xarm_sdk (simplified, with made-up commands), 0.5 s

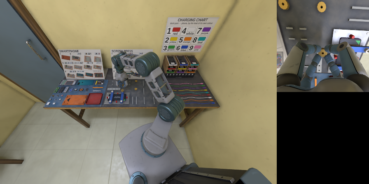R 591 -2 83, 0 -1 -100, -37 93 0, 20, tips 0 -20 157, 19 0 158, 0 19 157, -19 0 157. Base. Head -27 52. Camera 7 129 718, 55 -28 -79, -45 -89 0
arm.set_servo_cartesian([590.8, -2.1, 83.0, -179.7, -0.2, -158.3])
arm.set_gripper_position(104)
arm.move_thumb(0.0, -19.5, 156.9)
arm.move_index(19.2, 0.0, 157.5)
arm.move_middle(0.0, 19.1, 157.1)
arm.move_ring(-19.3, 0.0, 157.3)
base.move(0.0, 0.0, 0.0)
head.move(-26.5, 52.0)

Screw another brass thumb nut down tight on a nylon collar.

arm.set_servo_cartesian([592.3, 76.9, 83.4, -180.0, 0.1, -106.0])
arm.set_gripper_position(25)
arm.move_thumb(0.0, -9.8, 152.2)
arm.move_index(3.4, 0.0, 149.2)
arm.move_middle(0.0, 5.0, 149.8)
arm.move_ring(-3.4, 0.0, 149.0)
base.move(0.1, 0.0, 0.0)
